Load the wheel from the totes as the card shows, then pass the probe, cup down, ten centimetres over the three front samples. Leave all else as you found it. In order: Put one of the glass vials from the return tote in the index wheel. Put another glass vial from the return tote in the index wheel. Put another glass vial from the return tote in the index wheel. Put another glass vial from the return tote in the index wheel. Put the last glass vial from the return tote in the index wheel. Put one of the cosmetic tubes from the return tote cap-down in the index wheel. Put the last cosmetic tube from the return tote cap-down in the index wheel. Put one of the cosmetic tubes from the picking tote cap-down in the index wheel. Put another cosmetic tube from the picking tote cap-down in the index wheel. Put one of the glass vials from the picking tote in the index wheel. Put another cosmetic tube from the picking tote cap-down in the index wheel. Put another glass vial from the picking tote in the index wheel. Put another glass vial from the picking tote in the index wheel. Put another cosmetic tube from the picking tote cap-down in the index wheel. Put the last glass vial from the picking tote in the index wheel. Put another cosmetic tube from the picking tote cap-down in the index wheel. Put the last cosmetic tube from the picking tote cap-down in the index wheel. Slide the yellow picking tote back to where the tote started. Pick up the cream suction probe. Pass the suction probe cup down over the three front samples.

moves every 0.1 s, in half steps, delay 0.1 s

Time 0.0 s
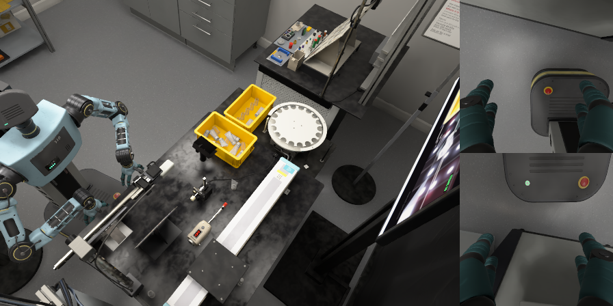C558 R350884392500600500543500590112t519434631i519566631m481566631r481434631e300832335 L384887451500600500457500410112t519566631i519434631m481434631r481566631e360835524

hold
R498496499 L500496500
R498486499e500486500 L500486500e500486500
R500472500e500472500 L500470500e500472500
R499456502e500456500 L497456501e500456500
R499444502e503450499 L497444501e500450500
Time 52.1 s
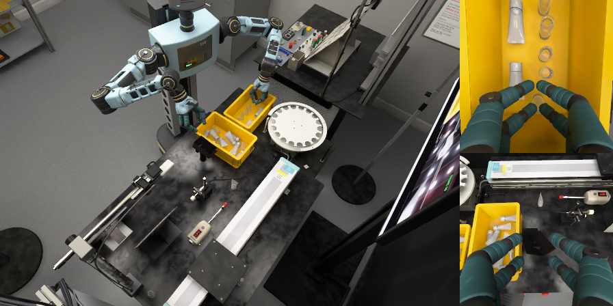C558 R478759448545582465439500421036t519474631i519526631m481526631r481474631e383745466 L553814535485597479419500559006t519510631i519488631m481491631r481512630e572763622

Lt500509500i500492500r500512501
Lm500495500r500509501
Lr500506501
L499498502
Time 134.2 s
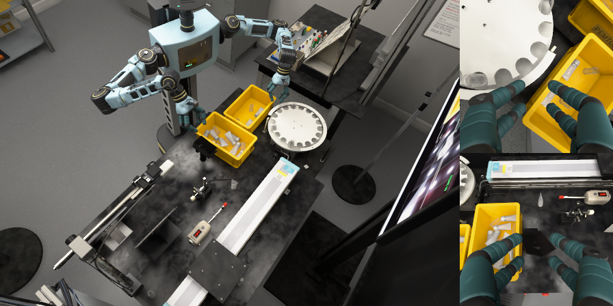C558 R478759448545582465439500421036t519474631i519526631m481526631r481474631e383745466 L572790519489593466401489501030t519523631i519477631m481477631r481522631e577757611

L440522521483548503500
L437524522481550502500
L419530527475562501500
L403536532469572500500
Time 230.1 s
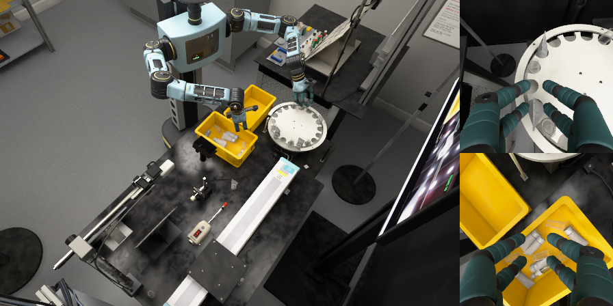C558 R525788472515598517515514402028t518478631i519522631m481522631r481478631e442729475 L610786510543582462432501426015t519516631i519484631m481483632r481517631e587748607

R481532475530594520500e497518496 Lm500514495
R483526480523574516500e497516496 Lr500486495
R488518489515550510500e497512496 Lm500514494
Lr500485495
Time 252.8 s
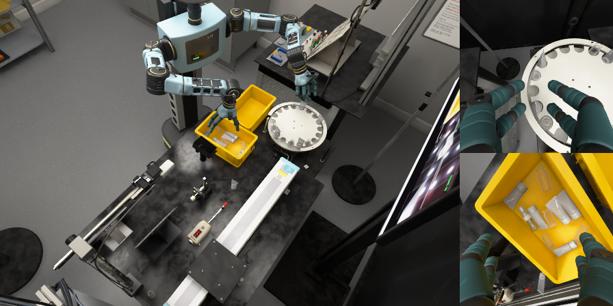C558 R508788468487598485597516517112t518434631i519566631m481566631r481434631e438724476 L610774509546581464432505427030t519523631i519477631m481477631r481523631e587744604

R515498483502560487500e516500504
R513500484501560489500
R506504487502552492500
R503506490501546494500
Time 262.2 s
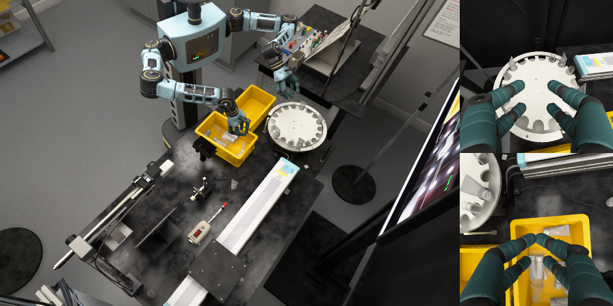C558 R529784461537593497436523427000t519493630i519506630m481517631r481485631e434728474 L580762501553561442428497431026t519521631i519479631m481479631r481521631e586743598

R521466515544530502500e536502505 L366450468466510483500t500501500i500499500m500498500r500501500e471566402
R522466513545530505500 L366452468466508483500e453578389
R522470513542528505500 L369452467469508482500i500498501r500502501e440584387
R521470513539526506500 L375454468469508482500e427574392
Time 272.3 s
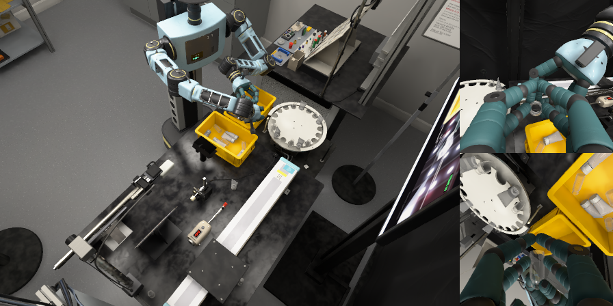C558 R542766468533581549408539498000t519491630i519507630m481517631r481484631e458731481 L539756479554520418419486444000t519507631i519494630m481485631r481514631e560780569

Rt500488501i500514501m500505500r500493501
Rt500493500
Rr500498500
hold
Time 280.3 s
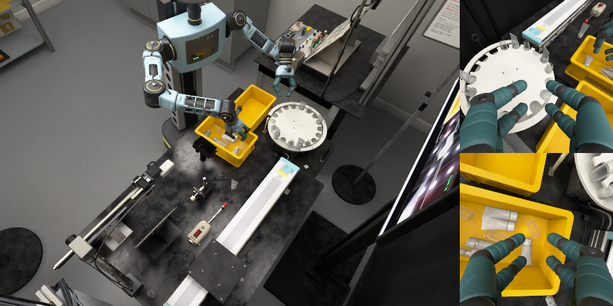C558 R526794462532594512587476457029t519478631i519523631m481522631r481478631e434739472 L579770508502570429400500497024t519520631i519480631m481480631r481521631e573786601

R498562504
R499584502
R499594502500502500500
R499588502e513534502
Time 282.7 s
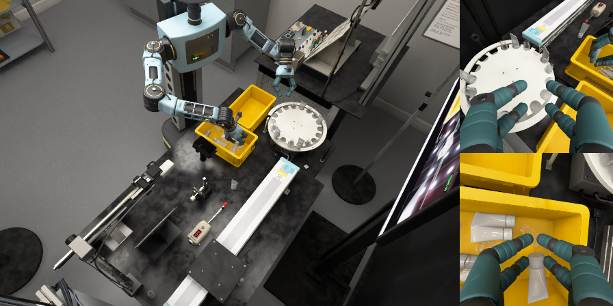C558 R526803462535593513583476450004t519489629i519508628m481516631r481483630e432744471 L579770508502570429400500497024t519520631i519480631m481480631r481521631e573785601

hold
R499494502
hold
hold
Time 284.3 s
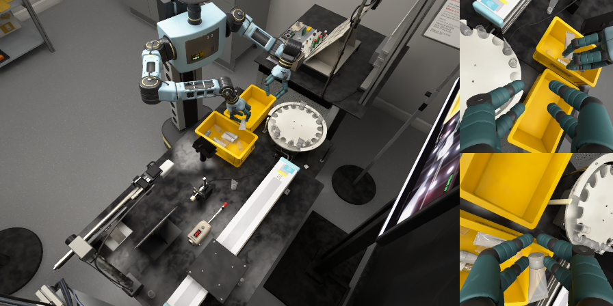C558 R531785483543590501590457494004t519489629i519508628m481516631r481483630e431734472 L562763501471588462404473512032t519524631i519476631m481476631r481524631e577767581

R513474576471464492500 L441468475537522525500e475418434
R511474571471466492500 L447474480531518522500e471432443
R511476566473470495500 L456484489525514517500e474450458
R511476566471470495500 L463494497518510513500e480474472
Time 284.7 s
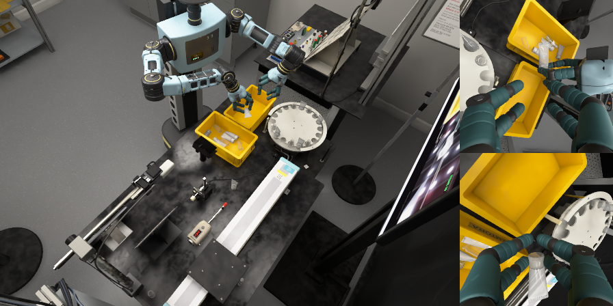C558 R533780495548587494586454520004t519489629i519508628m481516631r481483630e434730473 L552758497454588487412456516033t519524631i519475631m481475631r481524631e573752569

R515472581464462495500 L471504508513508509500e491490491
R518466598456454494500 L477512515508504506500e502502501
R519466597458456495500 L481514520504502504500e510506512
R516472580464466495500 L487516521e512510515
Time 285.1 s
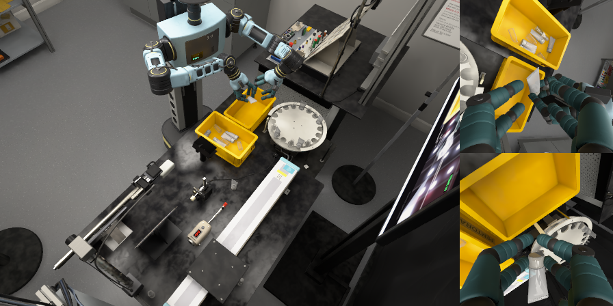C558 R536775510553584487577459550004t519489629i519508628m481516631r481483630e441724476 L546758498448586496415450516033t519524631i519475631m481475631r481524631e571748566

R510482547479480498500 L491510513
R503492521
hold
L497500501
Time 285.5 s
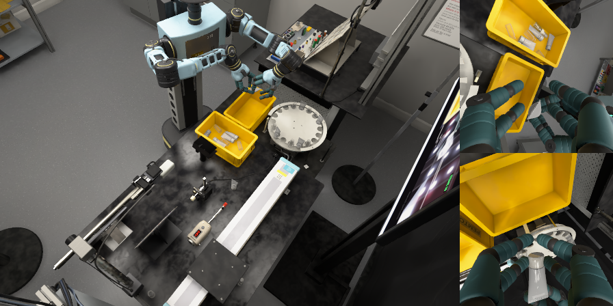C558 R538773518556581483570466563004t519489629i519508628m481516631r481483630e448718480 L545760500448585496416449516033t519524631i519475631m481475631r481524631e573750569

hold
hold
L495510513498498499500e512506517
L491522522496496498500e524508537
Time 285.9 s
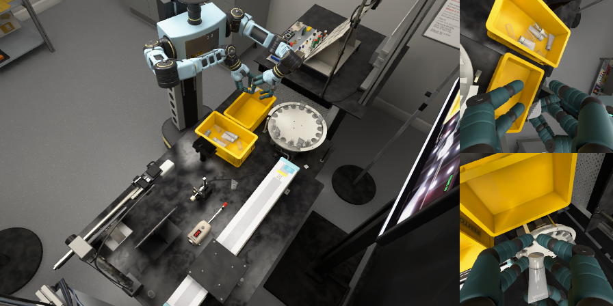C558 R538773517556581483569466563004t519489629i519508628m481516631r481483630e448719480 L545760500448585496416449516033t519524631i519475631m481475631r481524631e573750569

L487530529e529510546
L487528529498496499500e527502545
L491518522
hold
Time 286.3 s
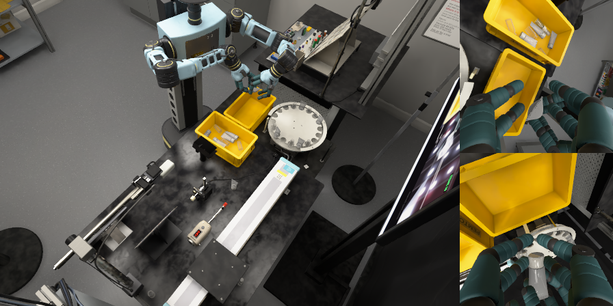C558 R538773518556581483569465563004t519489629i519508628m481516631r481483630e448719480 L543766504449586493415450514033t519524631i519475631m481475631r481524631e578751577

hold
L497500501t500496500i500505500m500505500r500495500
hold
Lt500496500
Lt500496500i500505500m500505500r500495500
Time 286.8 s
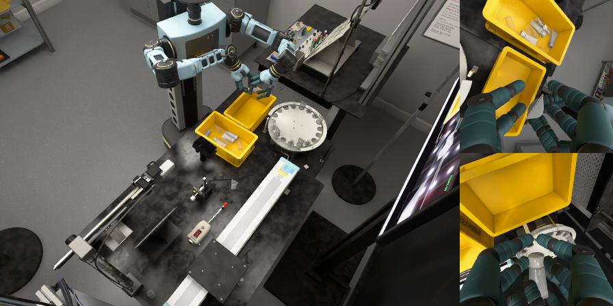C558 R538773517556581483569465563004t519489629i519508628m481516631r481483630e448719480 L543766505449586494415450514026t519521631i519479631m481479631r481521631e578751577

Lt500496500i500505500m500505500r500495500
Lt500500501i500501500m500501500r500499500
Lt500498499i500504498m500505498r500495498
Lt500496498i500507497m500509496r500491496
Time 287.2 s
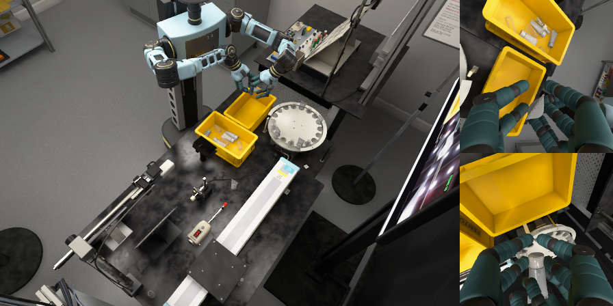C558 R538773517556581483569465563004t519489629i519508628m481516631r481483630e448719480 L543766505449586494415450514019t519518631i519483631m481481631r481518631e578751577

Li500508497
Lt500495499i500507498m500510497r500490497
hold
Lt500498500
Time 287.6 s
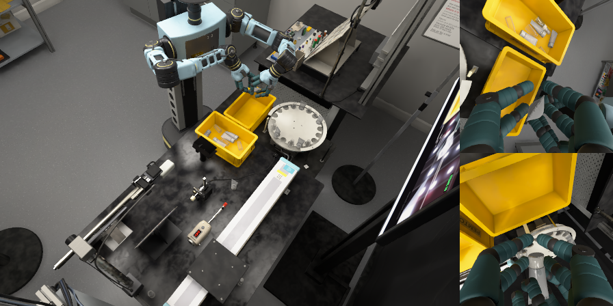C558 R538773517556581483569465563004t519489629i519508628m481516631r481483630e448719480 L543766505449586494415450514008t519514629i519490628m481482630r481517630e578751577

Lm500510497
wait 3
Rt500499500i500501500m500493497r500506498
Rt500494501i500507502m500499499r500501500
Rt500489502i500514503m500505500r500495501
Rt500489502i500515503m500507501r500493501
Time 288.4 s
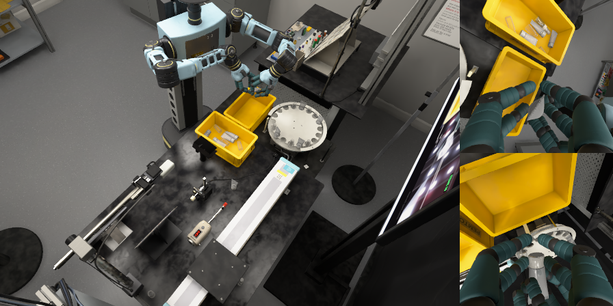C558 R538773517556581483569465563010t519485630i519511629m481517630r481482630e448719480 L543766505449586494415450514004t519512629i519492628m481482631r481517631e578751577

Rm500508501r500493501
Rm500505500r500496500
Rm500502500
hold
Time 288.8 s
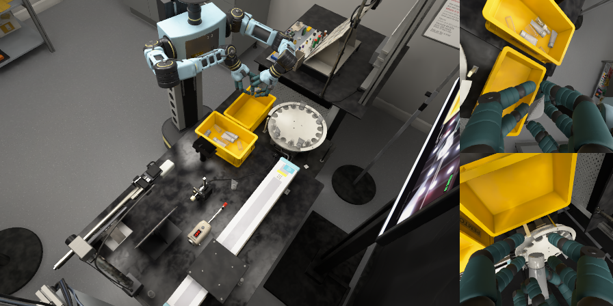C558 R538773517556581483569465563031t519476631i519524631m481524631r481475631e448719480 L543766505449586494415450514004t519512629i519492628m481482631r481517631e578751577

R490490502 L504492493
R477474502 L512482477497498496500
R469466491502502501500 L526478457491488491500
R464474473504506504500 L542486438483476480500
R471496443507514508500t500502499i500497499m500497499r500503499 L560498421473462469500
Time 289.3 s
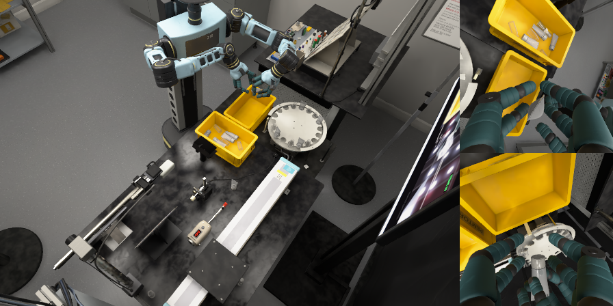C558 R535769517556581483570465563032t519476631i519524631m481524631r481475631e443717479 L546763500451587490413453513004t519512629i519492628m481482631r481517631e577748574

R477526412510520512500t500506498i500491498m500492498r500508498 L577510404465450458500
R484548385512524515500t500502500i500497500m500498500r500502500e463534479 L588516392460442451500
R488562368513528518500t500504500i500494499m500494499r500505499e470538480 L593520386457438447500e494488490
R487568361513530518500t500498501i500503501m500502501r500498501e478542482 L592518385455440446500
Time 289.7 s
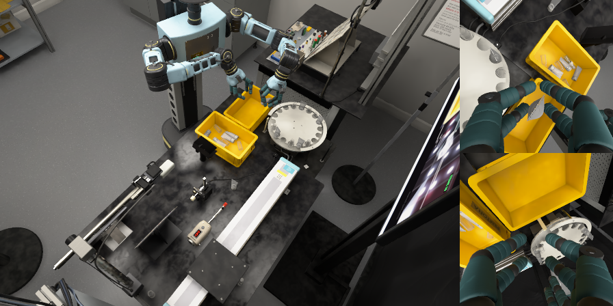C558 R531772504549585482577467554023t519480630i519519630m481520630r481480630e437721476 L559765485475591466404472496004t519512629i519492628m481482631r481517631e576746573

R486570359513530518500e486542484 L589518390456442449500
R485568360513530518500e495538488 L576522406463450454500
R487566361513528518500 L558530429469460464500
R487558379511526514500 L536546455479474476500
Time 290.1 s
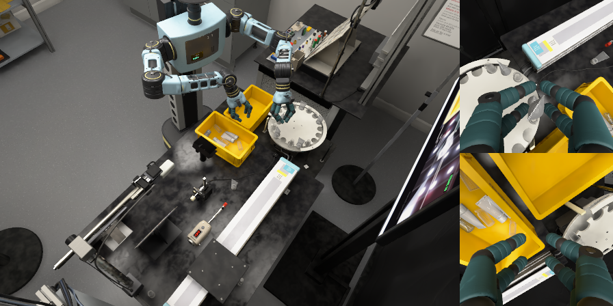C558 R529784479536592483589472536026t519479631i519521631m481521631r481479631e434728473 L575769465517582445406496466004t519512629i519492628m481482631r481517631e573745569

R491546406508520511500 L518564478487486487500
R494530441505514507500 L508576493
R496514471 L502574501
L500558504
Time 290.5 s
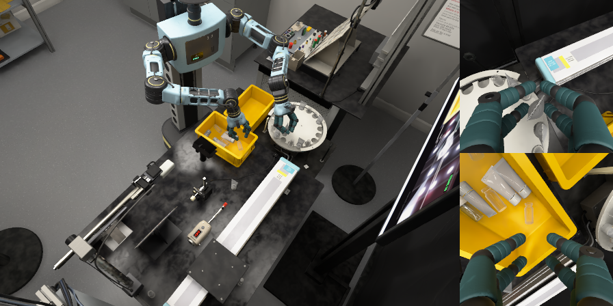C558 R527794460526596486595477522027t519478631i519522631m481521631r481478631e436734473 L581780458532574440410502456004t519512629i519492628m481482631r481517631e572751567

L498532504
hold
hold
hold
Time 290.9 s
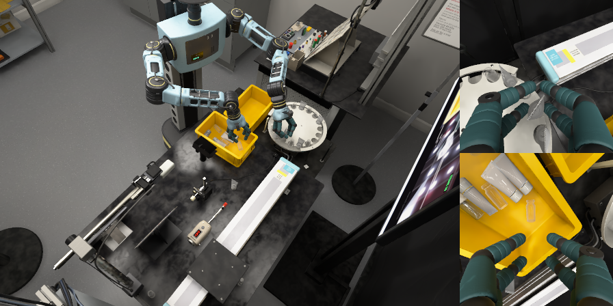C558 R527794459526596486595477521027t519478631i519522631m481521631r481478631e436734473 L581786459532573440410503455004t519512629i519492628m481482631r481517631e572754568

hold
hold
R501498503
hold
R501498503
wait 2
R501518503t500502500i500497500m500498500r500502500 L500502504496500500500
R503542504t500505499i500492498m500492498r500507498 L502508505493500501500
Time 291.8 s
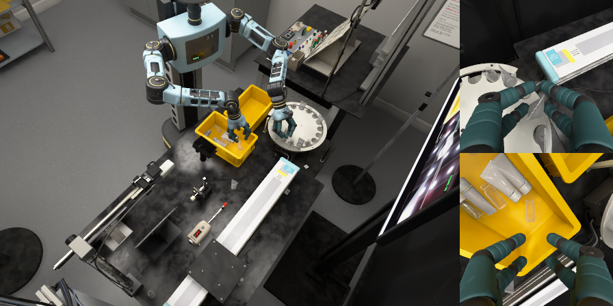C558 R527794459526595485595477521027t519478631i519522631m481521631r481478631e437734473 L581786459532573440410502456004t519512629i519492628m481482631r481517631e572754568

R503574504t500501500i500498500m500498500r500502500 L503520504
R503592504500502500500t500504499i500493498m500493498r500506498e516536499 L501528503496500503500
R501594503t500499501i500503501m500503501r500498501e518538500 L499534502
R498584504e515532501 L498532504
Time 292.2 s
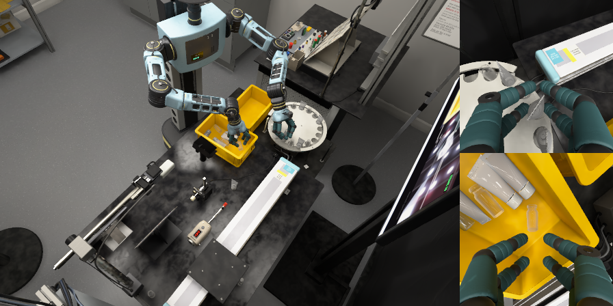C558 R528807460526596486595478521018t519482630i519516630m481516630r481483630e438738472 L581790459531572438410500455004t519512629i519492628m481482631r481517631e572756569

R498568504 L498522504
R498550504t500499500
R499530502
hold
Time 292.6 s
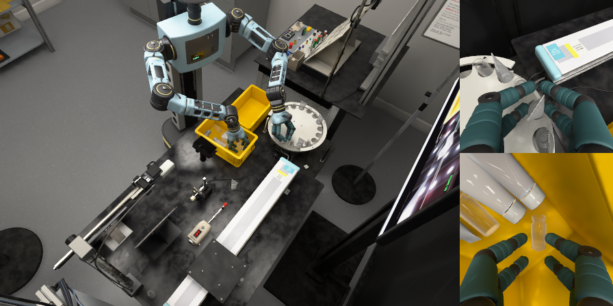C558 R528819460526596485595478520023t519481631i519520631m481520631r481481631e440744473 L581794459531572437410500455004t519512629i519492628m481483631r481518631e572758570

hold
R499504502t500503500i500495500m500495500r500504500
Rt500503501 Lt500503500i500496501m500506498r500494498
Rt500503501i500495500r500504500 Lt500508502i500490503m500499500r500500499
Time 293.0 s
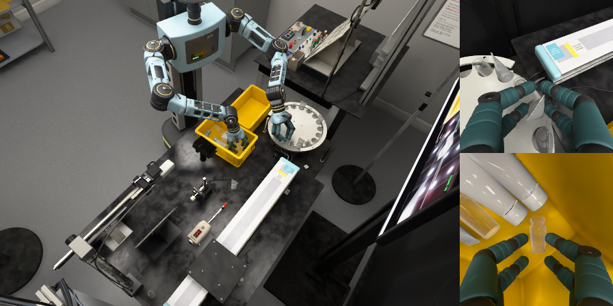C558 R528819460526596485595478520020t519483630i519518631m481518631r481482631e441744473 L581794459531572437410500456004t519512629i519492628m481483631r481518631e572758570

Rt500503501i500499500m500495500r500504500 Lt500510502i500486503m500495500r500505500
Rt500498500m500495500r500504500 Lt500508501m500494500r500505500
Rr500504500 Li500492501m500494500r500505500
R501502503498500499500m500495500r500504500 Lt500502500m500494501r500503500
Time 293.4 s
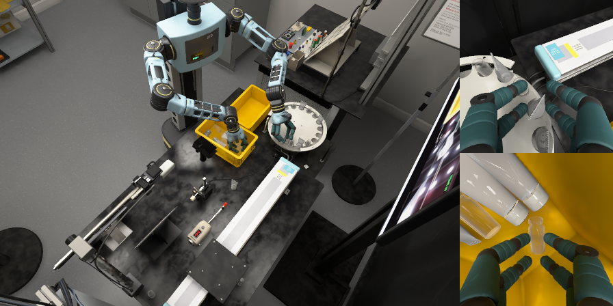C558 R528819460526596486595478521017t518485631i519517632m481512631r481486631e440744473 L581794459531572438410500456026t519522631i519480631m481479630r481522631e572758569

Rm500495500r500504500 Lr500501500
R499502502r500504500 Lm500496501
Rm500495500r500504500
Rr500504500 Lm500497501
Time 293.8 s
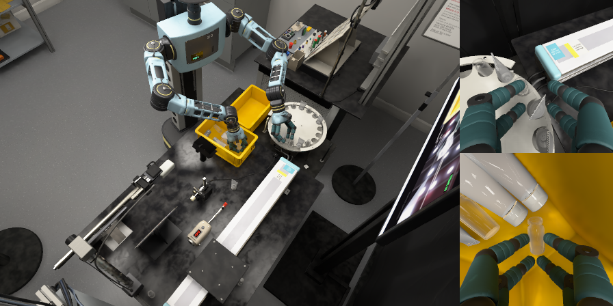C558 R528819460526595485595477521017t518484630i519517631m481507631r481491631e440744473 L581793459531572438410500455030t519523631i519477631m481476631r481524631e572758570

Rr500504500
Rt500500501i500495499m500497499r500503499
Rt500503499i500490497m500492496r500507496
Rr500507496
Rt500504499i500491497m500491496r500508497 Lm500499501
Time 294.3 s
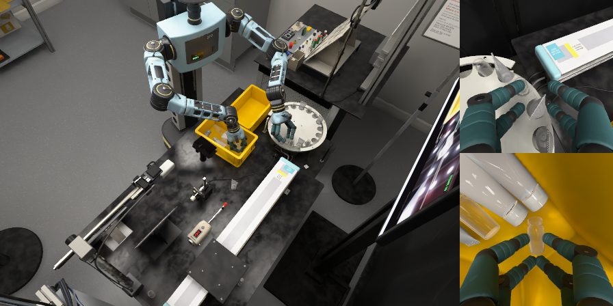C558 R528819460526595485595477521015t518484630i519515631m481505631r481493631e440744473 L581793459531572438410500455030t519523631i519477631m481476631r481524631e572758570

hold
Rt500504499
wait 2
R499480502 L500480500m500499500
R499456502 L500456500e502476496
R500426500 L500424500498500499500m500501500
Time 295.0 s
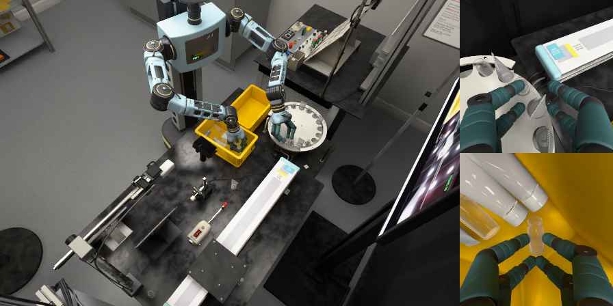C558 R528819460526595485595477521014t518485630i519515631m481505631r481493631e440744473 L581793459531572438411500455030t519523631i519477631m481476632r481524631e572757569

R499408502t500502500i500495499m500495498r500504498 L498408504
R499410502t500503499i500494498m500494497r500505497 L497410505
R498428504t500504499i500493498m500493497r500506497e496470503 L498428504
R499458502t500505498i500493497m500492496r500508496e501480503 L499456502
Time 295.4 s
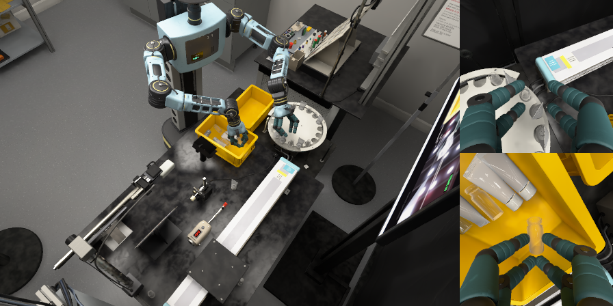C558 R528805460526595485595477521015t518484631i519515631m481505631r481493631e438738472 L581779459531571437411500455030t519523631i519477631m481476632r481524631e573751569

Rm500493497r500507497
Rt500503499i500496498m500495498r500504498
R499498502i500496499
hold
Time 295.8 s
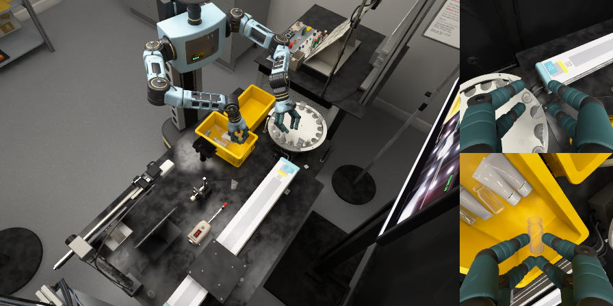C558 R528800460526595485595477521015t518485630i519515631m481505631r481493631e438736473 L581774459531571437411500455030t519523631i519477631m481477632r481524631e573749568

hold
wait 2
L501500503
hold
hold
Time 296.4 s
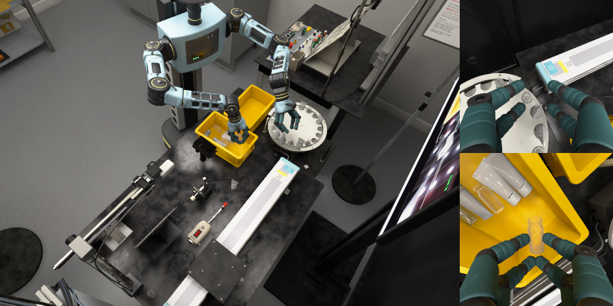C558 R528800460526595485595477521015t518485630i519516631m481505631r481493631e438736473 L581774459531571437411500455030t519523631i519477631m481477632r481524631e573749568

R500478504503500499500 L494494513496498503500
R505458507506502496500 L487488525491494504500
R514448512513506491500 L480480544486490506500
R521452520520510488500 L476474557480488508500e534504553
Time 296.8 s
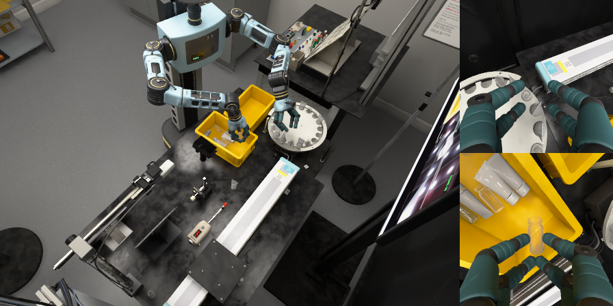C558 R529796460527595487595476520015t518485630i519516631m481505631r481493631e438735473 L580773461532570436411497454030t519523631i519477631m481477632r481524631e574749570

R527464522524514483500 L469466570477486511500
R532472525527516482500 L465464579473482513500m500502499
R538476528532516480500 L461460586470480516500t500497499i500505499m500507498r500495499
R541476530538518479500i500494498m500494497r500506498 L460460588468480515500t500501500i500499500m500501499r500500501
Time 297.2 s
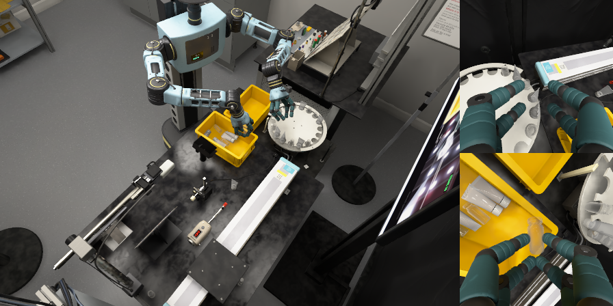C558 R534789464535594498593465507015t518485630i519516631m481505631r481493631e438735473 L575767473534562429417485447030t519523631i519477631m481477631r481524631e580751581

R538478531538516479500t500504499i500493497m500493497r500507497 L460458589468480515500t500497500i500505499m500505499r500495499e514540556
R535478529534514481500i500492497r500508497e511514501 L460460585470480516500t500501501i500499501m500499501r500501501e507552548
R537478530538514483500t500505499m500492497 L463462578472482515500t500497499i500505499m500504499r500495498e494574530
R542474532542516483500 L468466569474484512500t500500501i500499501m500497501r500501501e481586515
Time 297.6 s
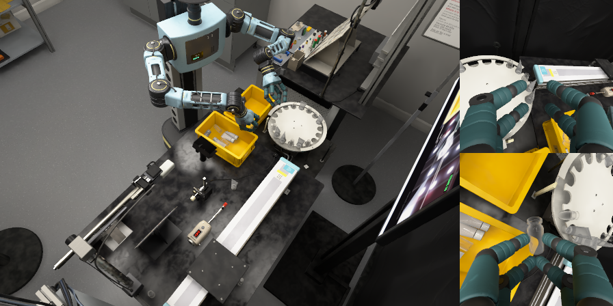C558 R541785470546587514589455490014t518484630i519515631m481505631r481493631e439738473 L568760488537551422425466443026t519521631i519479631m481481631r481521631e584757592

R539476529541514485500 L472476555479486510500r500501500e472588502
R536480527538512488500m500492496 L479486541483486507500t500501501e470576494
R540476531543512486500 L484500523486490506500e469562491
R550472539553516484500 L487510507489492504500e473550491
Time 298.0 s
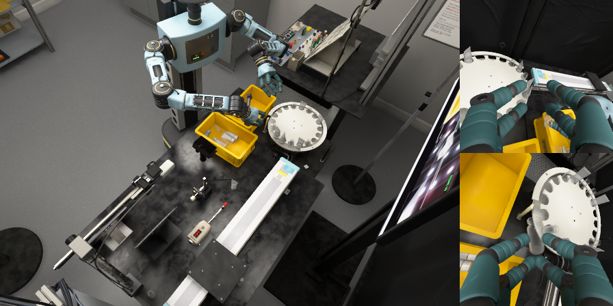C558 R549781476556576533582453468014t518485631i519515631m481505631r481493631e443742473 L563756498541542419433454442026t519521632i519479631m481479631r481522631e579773594

R552472539555514485500 L491518496e476540490
R544476533548512488500 L495520488e480530490
R528484521530508493500 L496516491
hold
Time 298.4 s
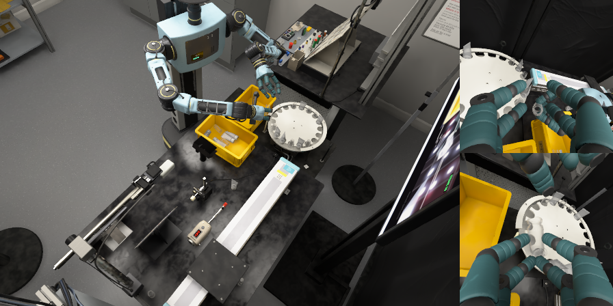C558 R557777481563561547577459451014t518485631i519515631m481505631r481493631e448747475 L563759496542541419434452442026t519521632i519479631m481478631r481522631e576778593

Rt500505498
R496498503501500498500t500503499i500496499m500495498r500505498
Rm500496498
hold
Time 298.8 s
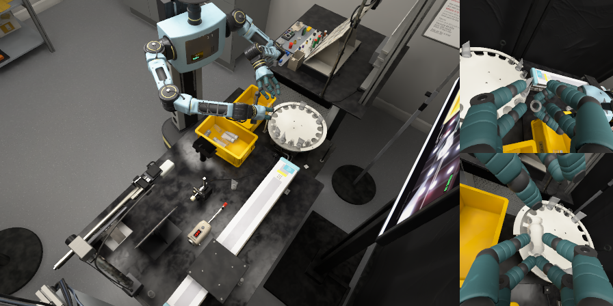C558 R558776482565559549576460448015t518485631i519515631m481505631r481493631e448748475 L562759496542541419434452442026t519521632i519479631m481478631r481522631e575779593

hold
L498498499
R496500503
hold
hold
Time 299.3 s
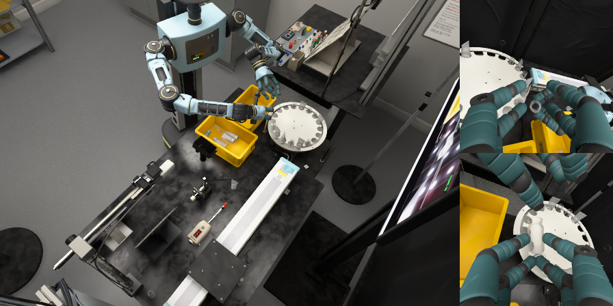C558 R558776482565559549576460448015t518485631i519516631m481505631r481493631e448748475 L562759496542541419434452442026t519521632i519479631m481478631r481522631e575779592

hold
L496514494496500500500e487522503
L496528485492500498500e475540505
L496538476e464552500
L499534475e464546495
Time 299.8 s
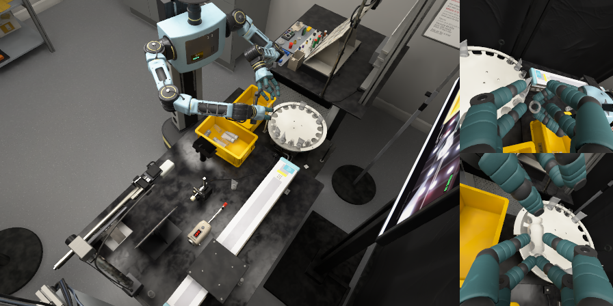C558 R558776482565559549576460448015t518485631i519516631m481505631r481493631e448748475 L562761494542539418434451443026t519521632i519479631m481478631r481522631e574782593

L497522483e473532495
L499510493498500499500e486516497
hold
Lt500494500i500505500m500505500r500496501
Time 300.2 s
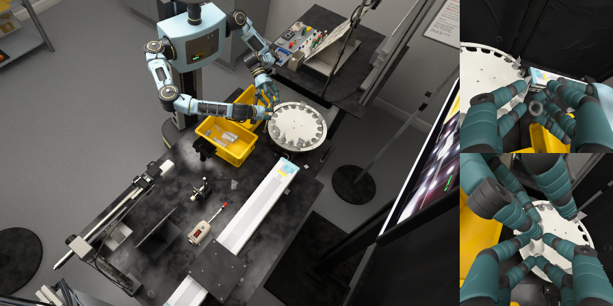C558 R558776482565559549576460448015t518485631i519516631m481505631r481493631e448748475 L562766491542537418434450444026t519521632i519479631m481478631r481522631e569788592

hold
Lt500494500i500506500m500505500r500495500
Lt500494500i500506500m500506500r500494500
Lt500494500i500505500m500505500r500494500
